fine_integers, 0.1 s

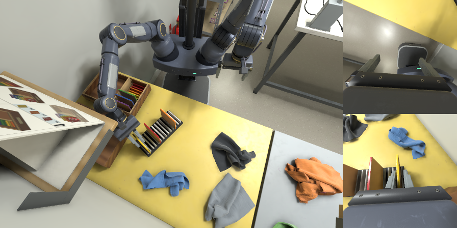R 726 -145 91, 40 55 -73, 81 -58 0, 20. L 370 231 172, 0 0 -100, 0 -100 0, 110. Base. Camera 884 56 801, -41 -10 -91, -16 99 -4
72612,-14496,9106,-23569,-12059,-9287,1958,36960,23115,17198,-31414,-11,19,11000,0,0,0

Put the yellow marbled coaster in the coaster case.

72494,-14451,9112,-23567,-12058,-9289,1358,36985,23120,17188,-31415,-11,5,11000,0,0,0
